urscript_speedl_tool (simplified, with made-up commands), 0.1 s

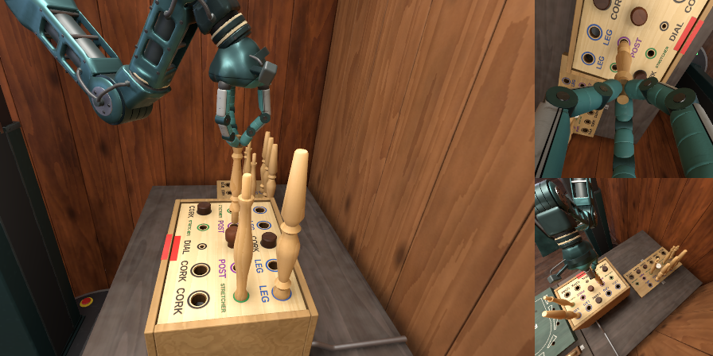R -41 156 478, 0 100 0, -100 0 0, 5, tips 0 -11 152, 8 5 152, -9 5 152. Base. Camera 557, 3 44 90, 100 -8 0

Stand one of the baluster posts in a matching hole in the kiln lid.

speedl(in_tool([0.000, 0.000, 0.038, 0.00, 0.00, 0.00]), a=5)
rq_move(239)
set_thumb([0.000, 0.000, 0.000])
set_index([0.006, 0.002, 0.011])
set_middle([-0.009, -0.006, 0.003])
set_base([0.000, 0.000, 0.00])
